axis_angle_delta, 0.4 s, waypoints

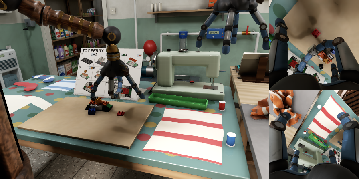R 647 -362 1102, 0 0 -100, 0 100 0, 195, tips 0 -110 179, 109 0 179, 0 109 179, -109 0 179. L 577 101 852, 1 0 -100, -95 -30 0, 26, tips 0 23 161, 125 0 174, 0 -23 161, -124 0 172. Camera -168 -441 1225, 81 48 -35, 49 -87 -5

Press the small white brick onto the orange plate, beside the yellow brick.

right position: 0.0 0.0 0.0; rotation: -0.41 0.70 -0.58 0.1; thumb: 0.0 0.0 0.0
left position: -0.4 6.5 -1.0; rotation: 0.06 0.03 -1.00 3.7; gripper: 1.1; thumb: 0.0 -0.9 -0.6; index: 0.4 0.0 -0.3; middle: 0.0 1.4 -0.9; ring: 0.8 0.0 0.4
